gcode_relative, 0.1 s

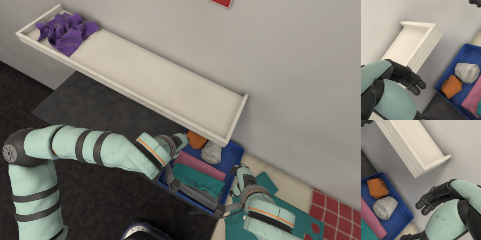R 465 -93 1228, -1 0 -100, 98 21 -1, 42, tips 12 12 105, 18 67 105, 3 67 105. L 467 91 1228, 0 0 -100, -97 23 0, 43, tips 12 -12 104, 18 -67 105, 3 -67 105. Base. Camera 289 59 1776, 45 11 -89, 45 -89 12

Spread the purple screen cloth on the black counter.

T1 G91 G1 X1.7 Y0.7 Z15.9 A-0.1 B-0.2 C0.4 S42.4
T2 G91 G1 X1.4 Y-0.3 Z15.6 A-0.1 B-0.1 C-0.4 S42.8
